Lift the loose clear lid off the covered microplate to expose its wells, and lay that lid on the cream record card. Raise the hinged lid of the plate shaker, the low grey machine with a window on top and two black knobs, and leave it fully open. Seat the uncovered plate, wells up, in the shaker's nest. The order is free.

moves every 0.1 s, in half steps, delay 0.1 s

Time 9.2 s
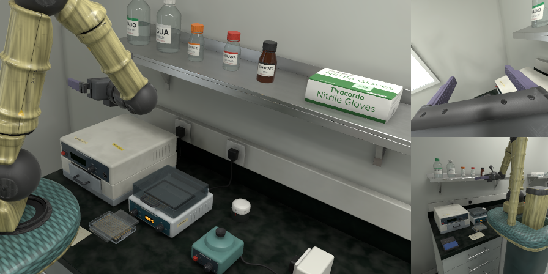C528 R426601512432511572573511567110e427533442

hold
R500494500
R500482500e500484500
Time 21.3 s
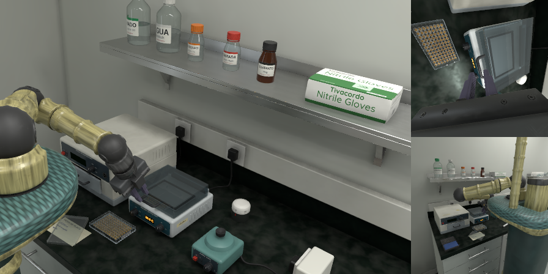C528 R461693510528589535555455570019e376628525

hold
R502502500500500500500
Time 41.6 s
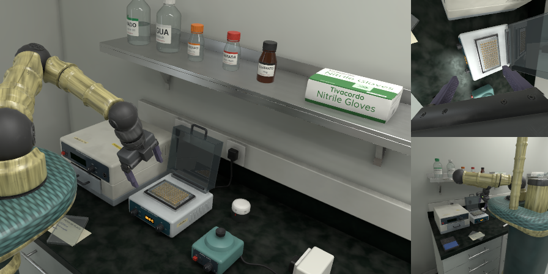C528 R464674514523593529557463573100e383597530

hold
hold
hold
hold
hold
hold
hold
hold
hold
hold
hold
hold
hold
hold
hold
hold
hold
hold
hold
R499498496
hold
R504500499
hold
hold
R500500500
hold
hold
hold
hold
hold
R497498497
R498498500
R499500504
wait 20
R499498496
hold
hold
hold
hold
hold
hold
hold
hold
hold
hold
hold
hold
R502500500
hold
hold
hold
hold
R500500500
hold
hold
hold
hold
hold
hold
hold
hold
hold
hold
hold
hold
hold
hold
hold
hold
R498498499
hold
hold
R502500500
hold
hold
hold
hold
hold
hold
hold
hold
R498498499
R499500502
R499500502
hold
hold
hold
hold
hold
hold
hold
hold
hold
hold
hold
hold
hold
hold
hold
hold
hold
hold
hold
R499498496
hold
hold
hold
hold
hold
hold
hold
hold
hold
hold
hold
R500498498
R502500500
done
